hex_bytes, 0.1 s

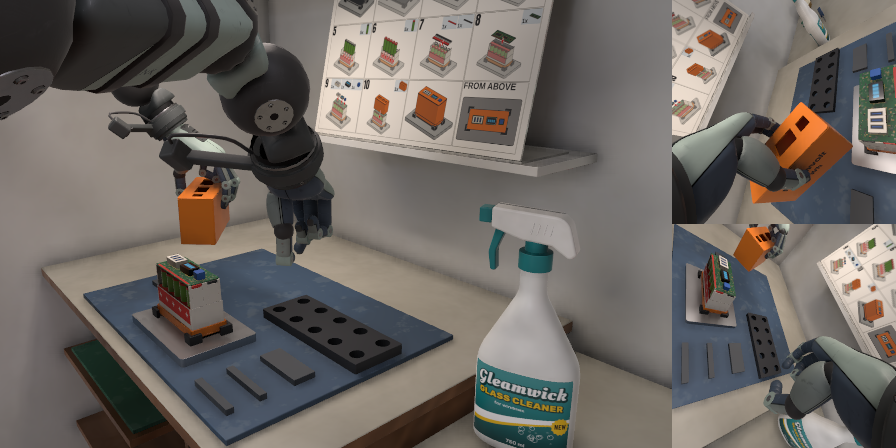R -45 200 554, -1 100 0, 25 0 97, 11, tips 15 23 90, 15 57 92, 5 36 62, -8 34 55. L -207 208 861, -3 100 5, -100 -3 0, 47, tips 13 -9 104, 20 -68 105, 6 -69 105, -8 -36 46. Base. Camera 378, -1 28 96, 100 2 0

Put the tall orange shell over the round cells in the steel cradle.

800800800800800800DB28008008008008008008008008008008008008AC80D7AD7ED81372C99F800800800800800800800800800800800800800800800
